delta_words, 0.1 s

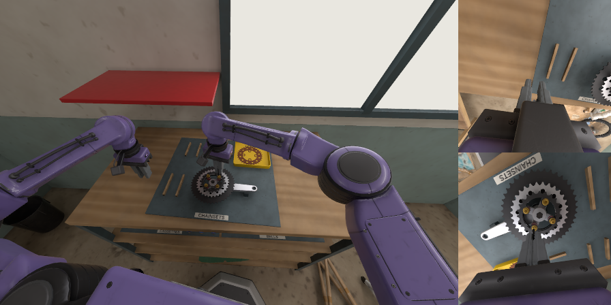R -39 477 375, 0 100 0, -95 0 32, 4. L -320 474 347, 0 100 0, 100 0 -9, 16. Base. Head 13 46. Camera 597, 0 72 70, 100 0 0

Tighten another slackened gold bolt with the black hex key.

R left 6 near 1 ccw 29 close 4 L right 0 B500500500 E500500
